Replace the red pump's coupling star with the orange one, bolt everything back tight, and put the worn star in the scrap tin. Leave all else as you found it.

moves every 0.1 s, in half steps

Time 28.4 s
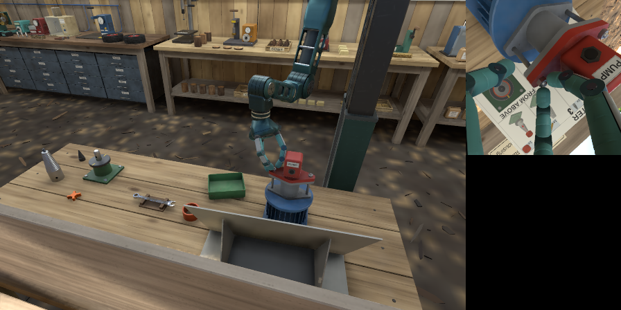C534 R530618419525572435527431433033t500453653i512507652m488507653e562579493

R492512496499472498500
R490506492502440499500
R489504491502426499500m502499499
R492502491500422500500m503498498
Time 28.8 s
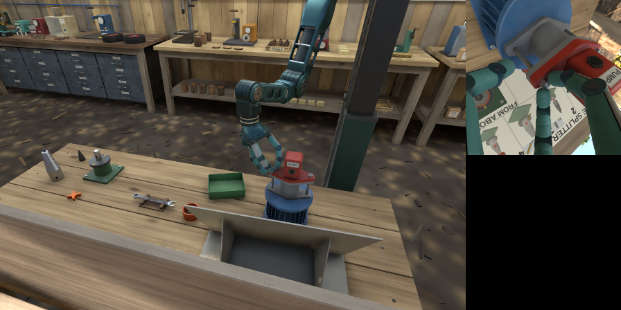C534 R529619418546572448547430446035t500453653i513508653m487507653e555576487

R493502493501422502500
R494502492501424502500i496498499m503498498
R496502491500424500500i495497498
R498502489500424500500i493496497m502499499
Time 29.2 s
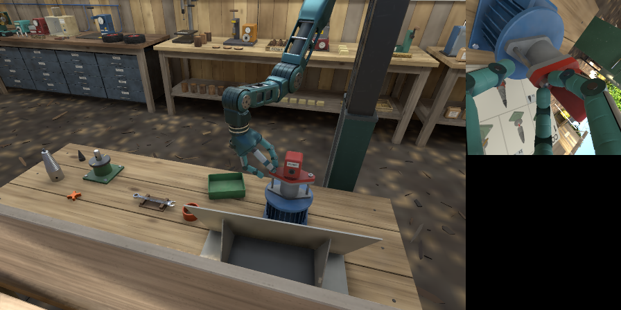C534 R528619417569571486570430485034t500453653i513508653m489507652e545566474

R499502488499424503500i492496497m501499501
R501502490499424503500i491495496
R502502489498424501500i491495495m500500502
R504502488498430501500
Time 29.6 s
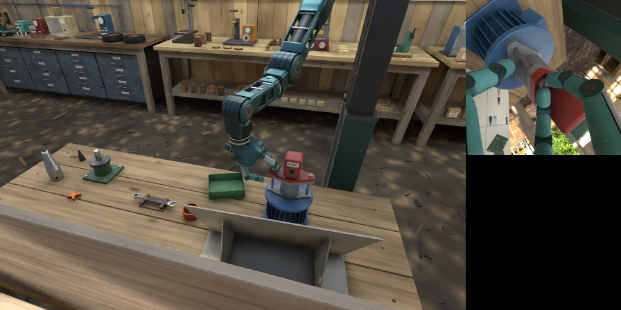C534 R528619416565571525567430526033t500453653i511506652m487508654e540554460

R503492493498456501500i493496495m502499500
R502482496i495497496m503498498
R502486499i499499498m503498497
R501492502500500500500i505503503m500500499
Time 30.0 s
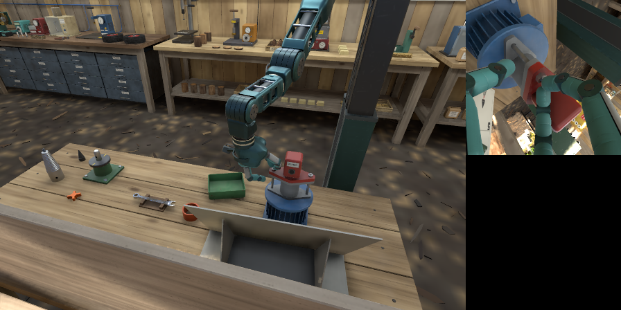C534 R529616415561572533563430534027t500453653i506504648m490506652e541551456

hold
Rm498501501
R500500500500508500500i502501502
R498502504500548500500
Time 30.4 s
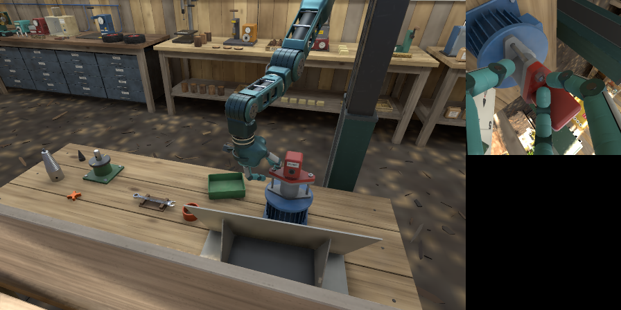C534 R529616415563572529565431531032t500453653i512507652m488507652e541551457

R496502512500592500500
R497500521500612500500
R501498523500614500500
R508500519501614497500
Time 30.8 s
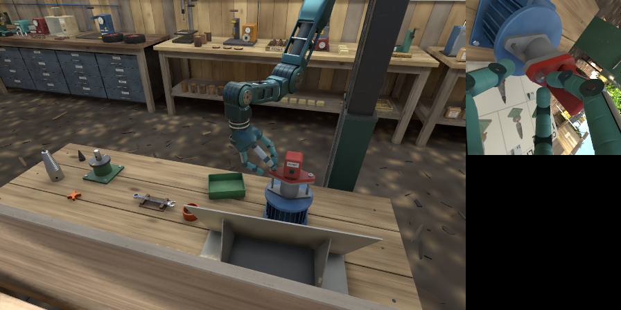C534 R528616418564572474567431474033t500453653i512507653m488507653e545567474

R512502514501614497500
R514506510502614499500
R513508508502608499500
R508512504499566498500
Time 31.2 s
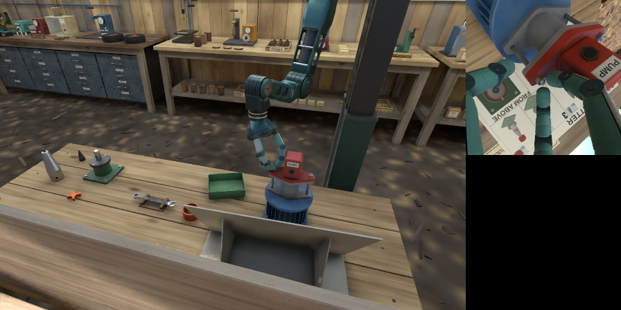C534 R530617419527572436528431433033t500453653i512507653m488507653e560578491

R500516500499518498500
R492512496500472500500
R488506493502440499500
R489504491502426499500i500500499m502499499
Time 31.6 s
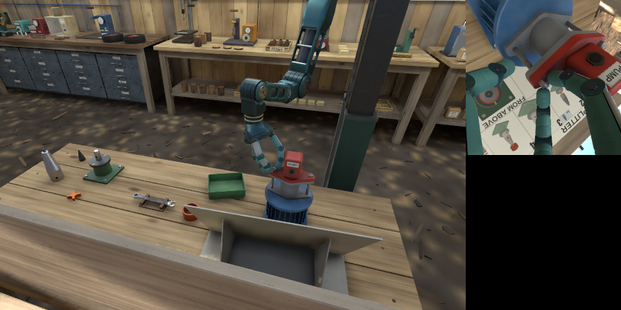C534 R529619418542572445543430443035t500453653i514508653m487508653e558577489

R490504492500422500500i498499498m503498498
R493502493500422500500i496498497m502499499
R493502493501424502500i494496496m501500500
R493502490499424503500i492496497
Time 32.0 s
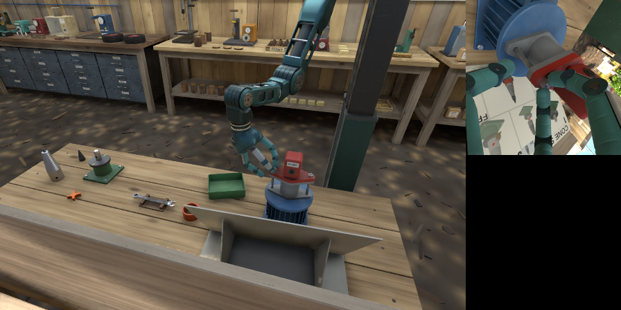C534 R529619417564571472565430471034t500453653i513508652m488507652e547569477

R498502489499424503500i492495497
R501502487501424502500i491495498
R504502488500424500500i491495498
R503502486498424501500m503498500
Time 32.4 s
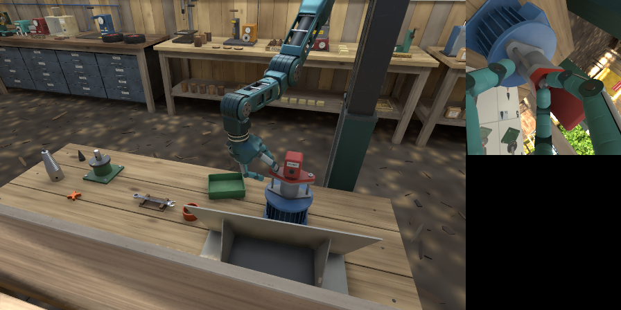C534 R528619416568571516569430516033t500453653i511506653m487508653e541557464

R503502486498430501500m503498499
R503492491499456503500i494496496m505497498
R502482496499492503500i494497495m505497497
R499486506498546501500i498499496m504498497
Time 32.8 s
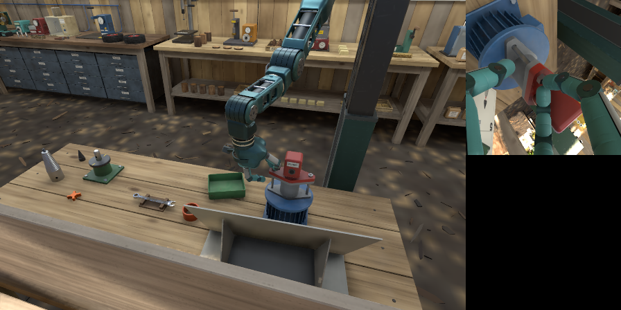C534 R529616415563572530565431530027t500453653i506504650m491505651e541550456

R497494514500592500500i503502498m499501500
R499500520499612498500i505503502m497502501
R502498521499614498500i504503503m497502502
R505500518500616500500
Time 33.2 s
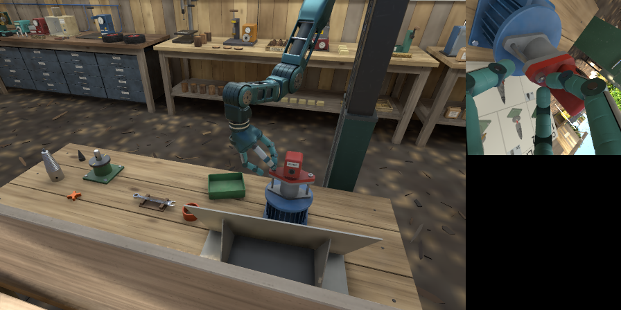C534 R528616417564572474567431474032t500453653i511507651m489507652e545567474

R509500513502616499500i501501502
R514504510501614497500
R516508509499606498500
R509514506499566498500
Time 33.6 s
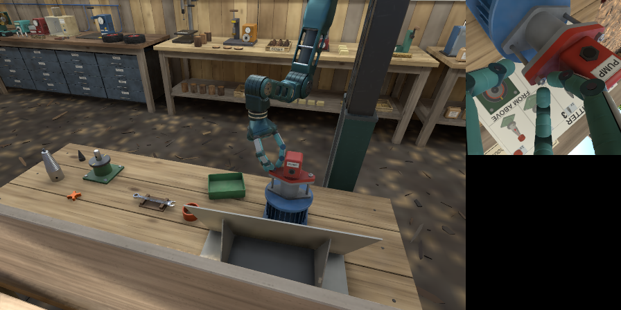C534 R530617419527572436529431434033t500453653i512507653m488507653e560579492

R499516503501520497500
R492512496502472499500
R490508492500440500500
R489504491500426500500m502499499
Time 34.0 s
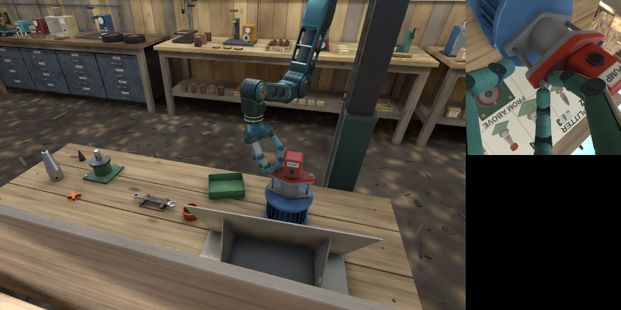C534 R529619418542571444543430443035t500453653i514508653m487507653e558577490

R490502492500422500500i498499499m503498498
R492502491501422502500i496498498
R494502492501424502500i494497497m501499499
R496502491501424502500i493496496
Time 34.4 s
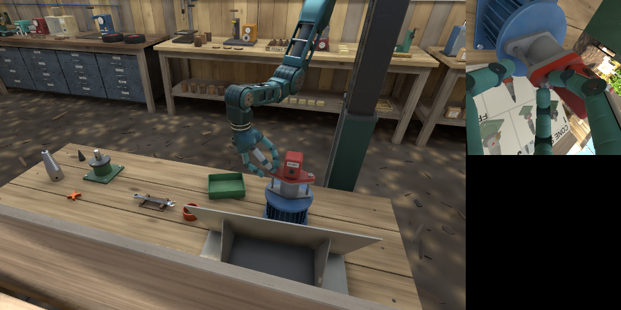C534 R529619417566571476567430476034t500453653i514508653m488507652e547569478

R496502491501424502500i491495496m500500501
R498502489498424501500i491495496
R501502487498424501500i491495496m502499501
R503502486499424503500m503498500
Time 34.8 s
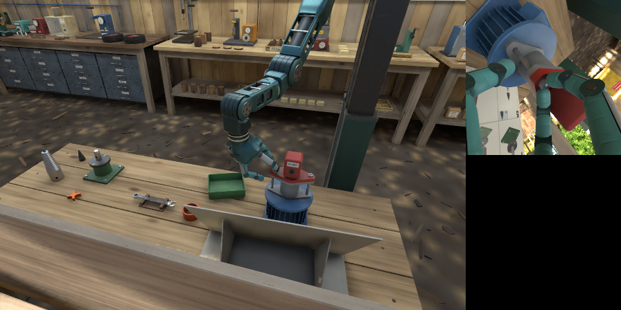C534 R529619416568571516570430516034t500453653i511506652m486508654e541557464

R503500486499430503500m505497499
R502492489498456501500i494497498m506497497
R501482494500484500500i495497498m507496495
R500486500i498499499m505497495
